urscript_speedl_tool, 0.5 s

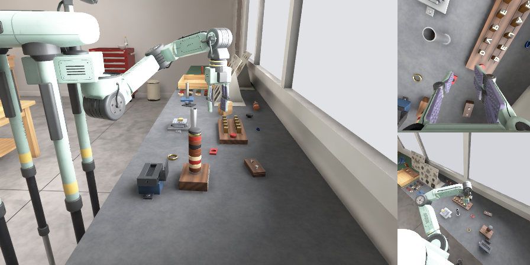R 70 269 975, 0 100 0, 94 0 35, 45. Base. Camera 417, 0 36 93, 100 0 0

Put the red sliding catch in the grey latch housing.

speedl(in_tool([-0.179, -0.094, 0.092, 0.02, -0.01, 0.87]), a=5)
rq_move(160)
set_base([0.000, 0.000, 0.000])
